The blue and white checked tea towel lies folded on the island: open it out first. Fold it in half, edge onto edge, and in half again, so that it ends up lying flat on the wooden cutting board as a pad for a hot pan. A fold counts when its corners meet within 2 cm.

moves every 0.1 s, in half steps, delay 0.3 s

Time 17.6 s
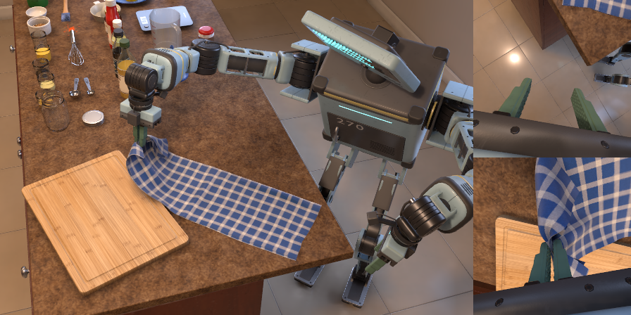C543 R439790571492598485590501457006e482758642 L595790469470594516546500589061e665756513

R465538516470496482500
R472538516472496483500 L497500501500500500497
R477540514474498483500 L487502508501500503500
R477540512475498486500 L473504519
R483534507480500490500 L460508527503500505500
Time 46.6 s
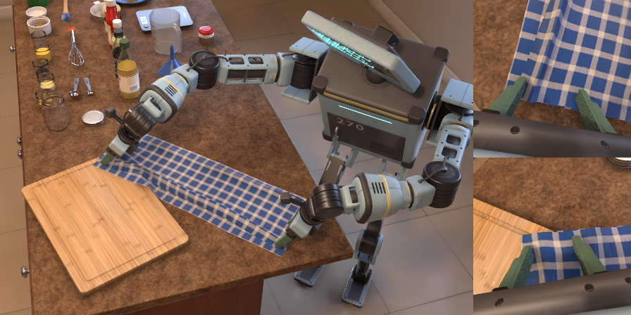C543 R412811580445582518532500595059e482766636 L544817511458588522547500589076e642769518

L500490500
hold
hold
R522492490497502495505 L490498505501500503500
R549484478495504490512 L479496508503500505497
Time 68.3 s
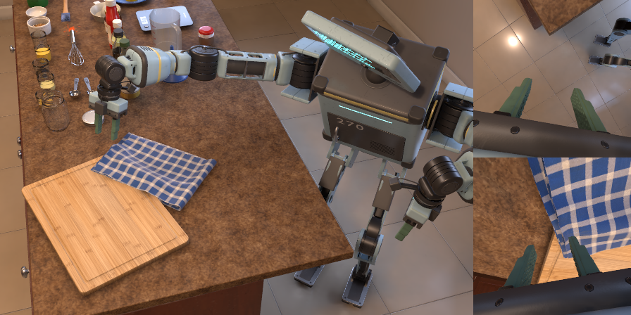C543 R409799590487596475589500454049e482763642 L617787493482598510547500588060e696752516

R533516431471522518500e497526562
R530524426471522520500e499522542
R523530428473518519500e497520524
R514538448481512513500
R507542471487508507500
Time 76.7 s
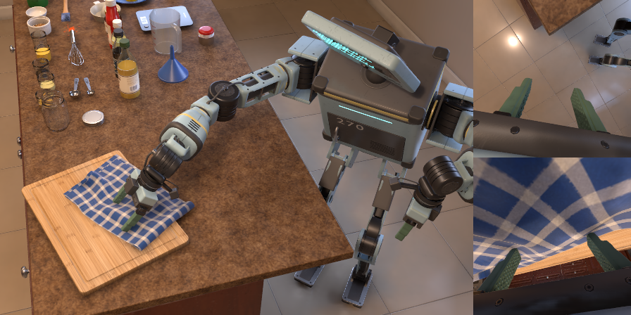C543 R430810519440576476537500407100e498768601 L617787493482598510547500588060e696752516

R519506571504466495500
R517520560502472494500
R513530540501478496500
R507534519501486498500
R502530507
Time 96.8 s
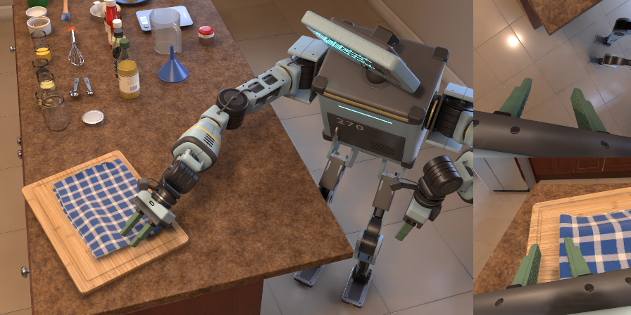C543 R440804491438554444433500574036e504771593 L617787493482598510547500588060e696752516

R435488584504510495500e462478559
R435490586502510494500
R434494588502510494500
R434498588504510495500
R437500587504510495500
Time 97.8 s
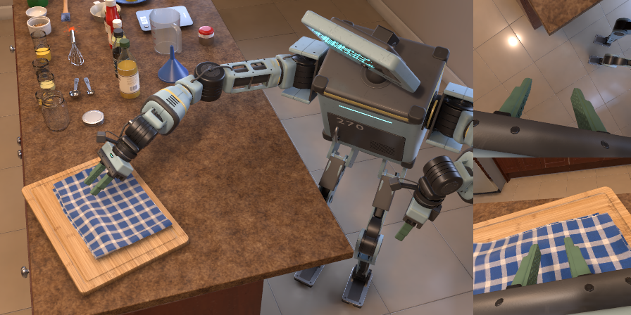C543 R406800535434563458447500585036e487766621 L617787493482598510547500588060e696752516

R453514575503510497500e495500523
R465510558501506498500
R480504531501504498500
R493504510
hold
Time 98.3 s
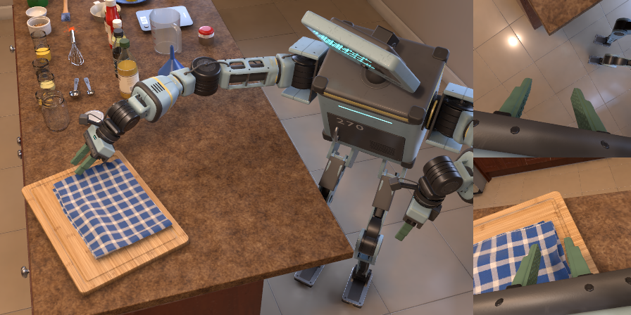C543 R391803557433566466455500589036e484767630 L617787493482598510547500588060e696752516

R500500500
R503498497500500500504
R511494478499496504500
R523488455496492507510
R534486433495490509500
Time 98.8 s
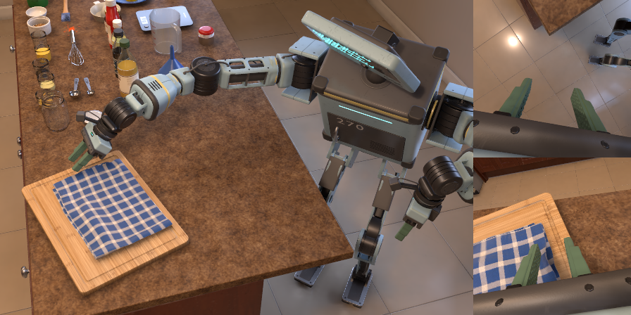C543 R389804560433567467456500590036e483768630 L617787493482598510547500588060e696752516

R540488420494488511507
R542492413492488512500
R541496412492488512503
R539500412494490511500
R536504413495492509500
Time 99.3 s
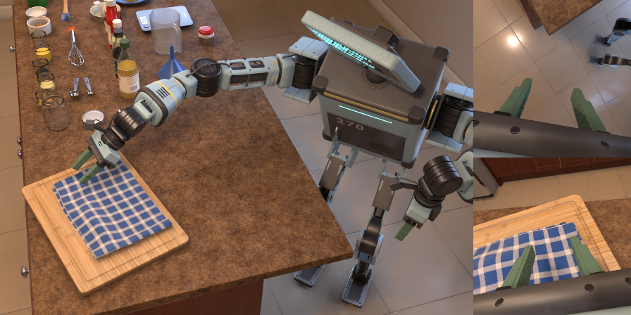C543 R398801544432560459448500586054e484767628 L617787493482598510547500588060e696752516

R534510412496492507500
R530518419496492505503
R523524442496494505500
R514526471
R506524489
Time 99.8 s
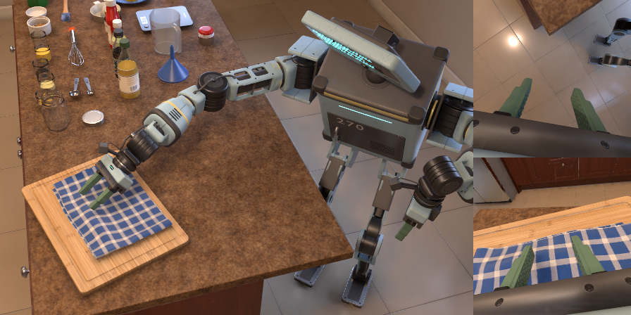C543 R408802520431552450441500581060e490770613 L617787493482598510547500588060e696752516

R502522494
R504514493
R504506493
R504500493
R507500492
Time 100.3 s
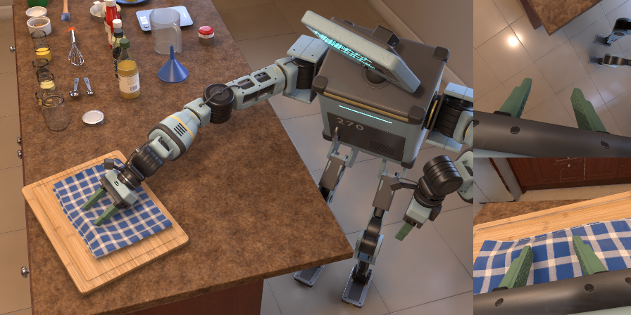C543 R411809514431550448439500580060e495775605 L617787493482598510547500588060e696752516

hold
hold
hold
hold
hold
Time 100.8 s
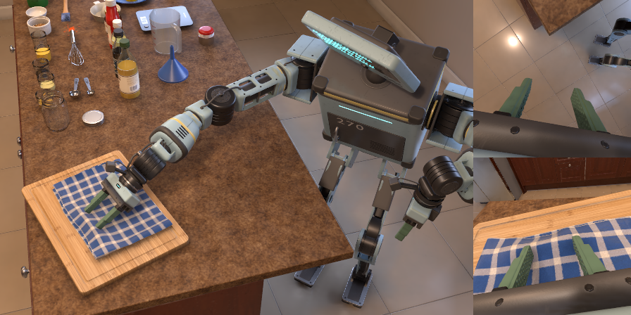C543 R412809512431550448439500580060e496776603 L617787493482598510547500588060e696752516

R503496497
R506490494
R506478494
R506468502500500500511e492474512
R514458523504502495500e474454542
R523452547507504490520
R531458569508504488500
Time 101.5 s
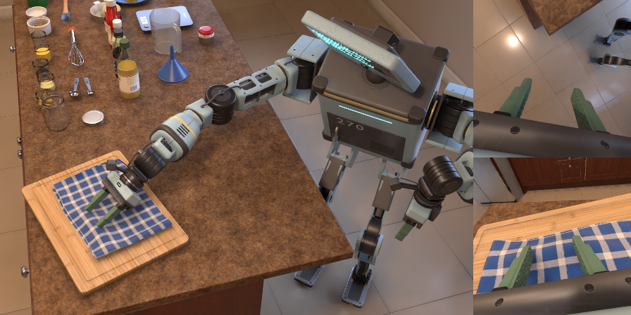C543 R414805511431550447439500580060e496774603 L617787493482598510547500588060e696752516

R538468579506502487509
R540474586506502487500
R543476589508504488504
R542476591509504486500
R542476593509504486504e489484587
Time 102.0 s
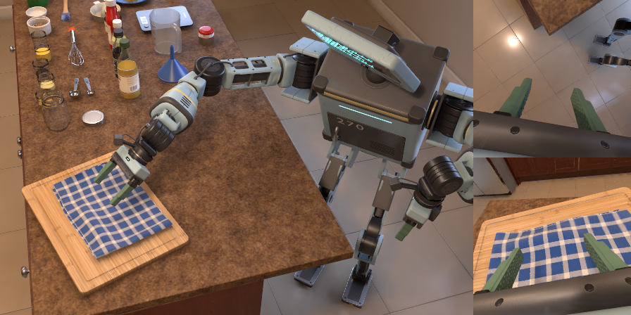C543 R421795527435559453442501581091e486763623 L617787493482598510547500588060e696752516

R541478595509504486500
R541478597509504484505
R539480596511504485500
R539482596511504487504
R538486598509504486500
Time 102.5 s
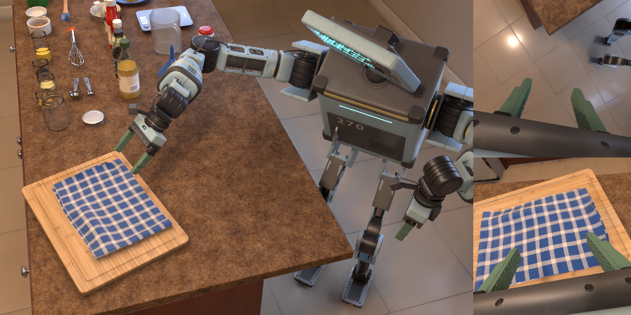C543 R432788553440569460445501584104e482759648 L617787493482598510547500588060e696752516

R537488600509504486500
R531492587508504488500
R524496569507504490500
R514498540
hold
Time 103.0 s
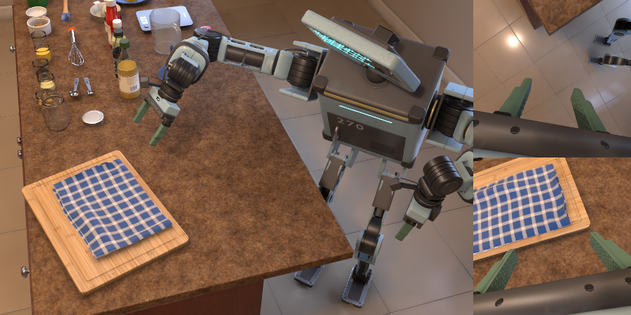C543 R442784579448579468448500586108e483763668 L617787493482598510547500588060e696752516

hold
hold
hold
hold
R500500500
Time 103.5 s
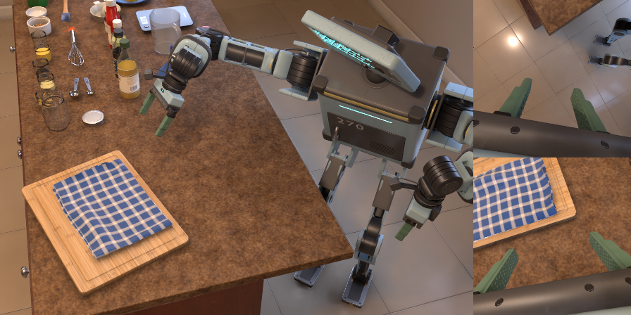C543 R445783587450582471450500586108e484766675 L617787493482598510547500588060e696752516

hold
hold
hold
hold
hold
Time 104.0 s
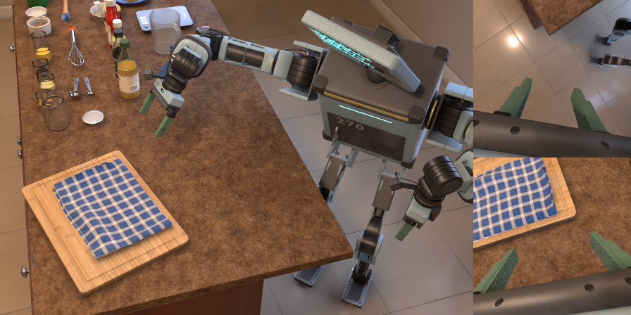C543 R445783587450582471450500586108e484765674 L617787493482598510547500588060e696752516

done
